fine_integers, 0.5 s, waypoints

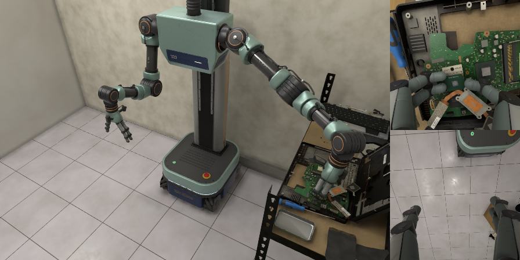R 432 -237 636, 0 0 -100, 0 100 0, 126, tips 0 -75 146, 12 74 147, -12 74 147. L 407 727 728, 3 -10 -99, -99 16 -4, 30, tips 0 25 129, 12 -22 130, -12 -22 131. Camera 1206 705 1537, -67 -42 -61, -51 86 -2
43232,-23719,63558,1,31398,-34,12610,0,-7488,14559,1151,7362,14674,-1152,7362,14674,40745,72711,72829,19988,-23621,1461,2966,0,2460,12918,1152,-2245,13042,-1152,-2187,13111

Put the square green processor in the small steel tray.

43237,-23718,63553,1,31390,-18,12610,0,-7487,14560,1152,7360,14675,-1151,7360,14675,40781,72623,73006,19503,-23078,2798,2585,0,2232,12834,1151,-2216,13021,-1151,-1903,12992
